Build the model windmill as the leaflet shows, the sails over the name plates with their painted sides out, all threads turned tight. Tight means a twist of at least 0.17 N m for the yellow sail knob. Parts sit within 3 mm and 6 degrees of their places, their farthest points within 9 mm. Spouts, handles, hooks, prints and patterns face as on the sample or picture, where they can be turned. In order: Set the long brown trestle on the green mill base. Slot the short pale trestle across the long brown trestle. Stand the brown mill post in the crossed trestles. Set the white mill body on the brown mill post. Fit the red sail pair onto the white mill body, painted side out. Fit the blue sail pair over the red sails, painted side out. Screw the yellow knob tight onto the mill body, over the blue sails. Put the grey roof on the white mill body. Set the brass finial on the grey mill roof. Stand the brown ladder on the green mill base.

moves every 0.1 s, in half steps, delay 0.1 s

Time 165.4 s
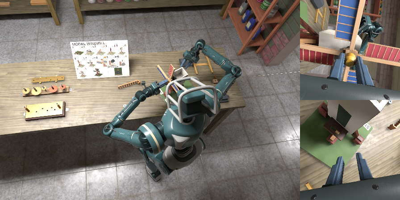C562 R591818491464590475407465510028e669788460 L555806451582498557508401486025e464833365

hold
L500500500505500505500
hold
hold
hold
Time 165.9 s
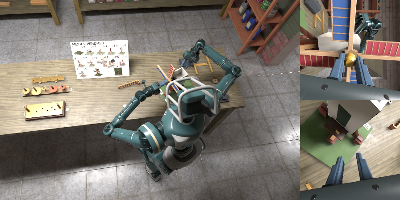C562 R591818491464590475407465510028e669788460 L555806451582498557512403480024e465833365

hold
L500502502518500513492
L500500502531500521500
L500502500524500518500
hold
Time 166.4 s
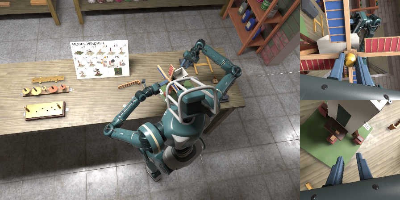C562 R591818491464590475407465510028e669788460 L555806451582497557519407468025e465833365

hold
L500502502
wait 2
L500502500498498500500
L500502500494498497500
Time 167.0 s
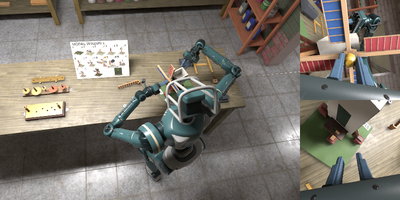C562 R591818491464590475407465510028e669788460 L555806451582498557520408467024e465833365

L502502500494500497500
L502500500496500499522
hold
hold
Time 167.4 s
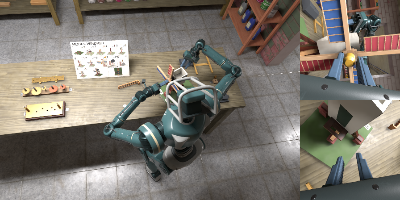C562 R591818491464590475407465510028e669788460 L555806451581498558519407470038e465833365

hold
L498500500
L493500495
L484500487
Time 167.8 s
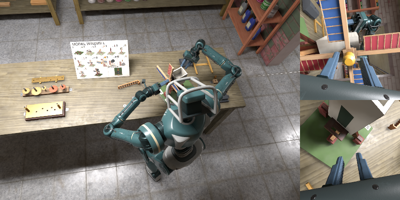C562 R591818491464590475407465510028e669788460 L554806451581498558519407470046e465833365

L471500479
L462500472
L466500474e484498459
L474500482e490498470
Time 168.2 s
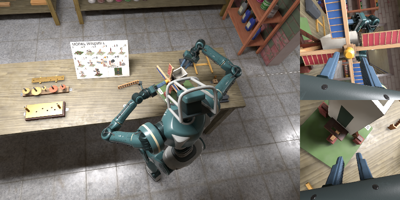C562 R591818491464590475407465510028e669788460 L547806445581498558520407470046e461833357

L487500490e497500483
Le499500494
hold
hold
R503504507498504500540
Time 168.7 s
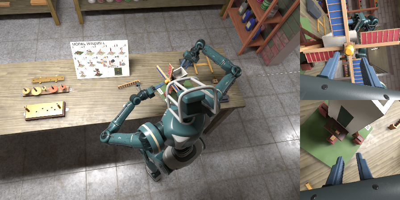C562 R591818491464590475407465510028e669787460 L546806444581498558520407470046e460832355

R506510515496510497540
R512518526495520495540
R517524537495530495540
R521528546493534495540
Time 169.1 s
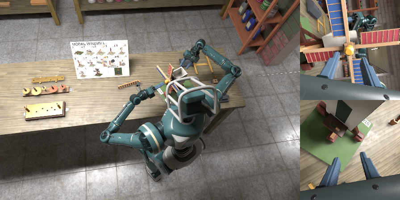C562 R593821494464590476407467518048e669788460 L546806444581498558520407470046e460832355

R523530548491536495540
R521530548491536493540
R521530548491536493535
R523532548491536493500
